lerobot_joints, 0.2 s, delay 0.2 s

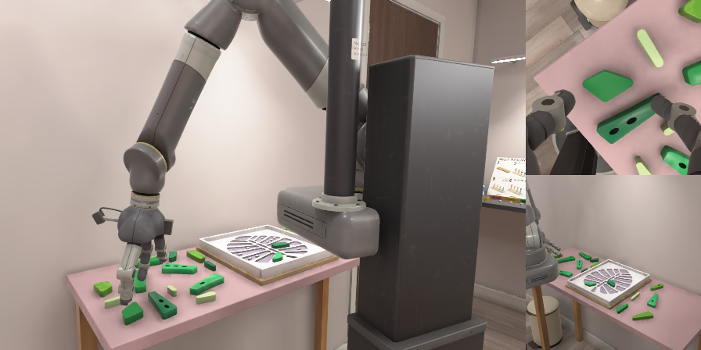R joints -81 36 -13 119 14 21 69, 246 471 929, 8 13 -99, 93 -37 2, 82, tips 0 -53 176, 30 125 157, 0 51 178, -30 124 158. Torso joints 859. Base. Camera -535 515 1259, 91 -41 -12, -41 -91 1
{"j1.pos": -80.5, "j2.pos": 35.8, "j3.pos": -13.0, "j4.pos": 118.7, "j5.pos": 13.6, "j6.pos": 21.3, "j7.pos": 69.3, "grip.pos": 54, "thumb_x.pos": 0.0, "thumb_y.pos": -53.4, "thumb_z.pos": 175.8, "index_x.pos": 30.3, "index_y.pos": 125.1, "index_z.pos": 156.6, "middle_x.pos": 0.0, "middle_y.pos": 51.4, "middle_z.pos": 178.4, "ring_x.pos": -30.3, "ring_y.pos": 123.5, "ring_z.pos": 158.1, "t1.pos": 858.5, "forward.pos": 0.0, "left.pos": 0.0, "turn_left.pos": 0.0}

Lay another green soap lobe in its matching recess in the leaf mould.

{"j1.pos": -78.0, "j2.pos": 36.5, "j3.pos": -10.0, "j4.pos": 118.2, "j5.pos": 14.4, "j6.pos": 19.4, "j7.pos": 66.8, "grip.pos": 54, "thumb_x.pos": 0.0, "thumb_y.pos": -53.8, "thumb_z.pos": 175.8, "index_x.pos": 30.3, "index_y.pos": 125.5, "index_z.pos": 156.5, "middle_x.pos": 0.0, "middle_y.pos": 51.7, "middle_z.pos": 178.5, "ring_x.pos": -30.3, "ring_y.pos": 126.2, "ring_z.pos": 155.5, "t1.pos": 858.6, "forward.pos": 0.0, "left.pos": 0.0, "turn_left.pos": 0.0}
